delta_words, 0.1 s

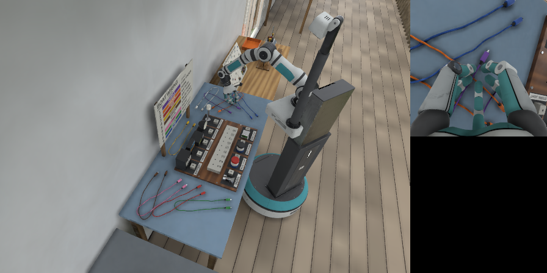R 285 1350 1553, 40 87 -30, -79 16 -60, 27, tips 0 -21 147, 21 -7 147, 13 17 147, -13 18 146, -21 -7 147. Base. Camera 2196, 3 76 65, 100 -4 0

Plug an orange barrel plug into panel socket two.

R right 5 down 1 near 4 tipaway 0 open 2t500498499i502500500m501502500r499501500l499500500 B500500500
